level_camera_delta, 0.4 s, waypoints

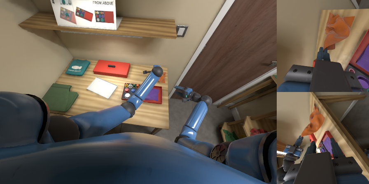R 329 675 415, -52 50 69, 30 86 -40, 50. L 150 622 588, 10 69 71, -9 72 -69, 2. Base. Camera 796, 0 86 51, 100 0 0

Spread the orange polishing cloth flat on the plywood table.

R500500500 L504445484498500500498
